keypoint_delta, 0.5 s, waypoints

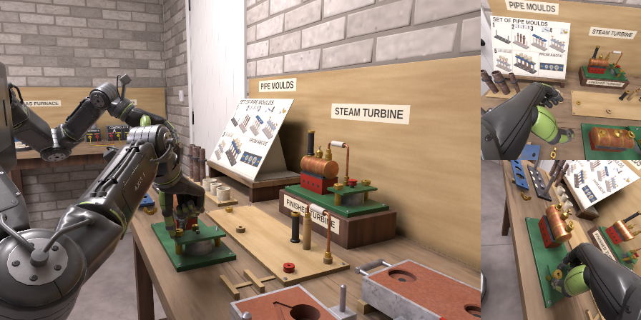R -134 277 705, 1 100 0, 34 0 94, 10, tips 16 29 125, 16 64 126, 7 44 70, -9 39 63, -21 41 57. L -222 138 1004, 45 77 -46, -71 0 -71, 62, tips 15 -8 124, 21 -85 125, 4 -86 126, -13 -86 122, -28 -88 109. Camera 1196, 0 18 98, 100 1 0

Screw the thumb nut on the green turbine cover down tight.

R500500500502500506498500495t484505500i515495500m500500499r500500500l500500500 L500500500t500500500i500500500m500499500r500499500l500501500
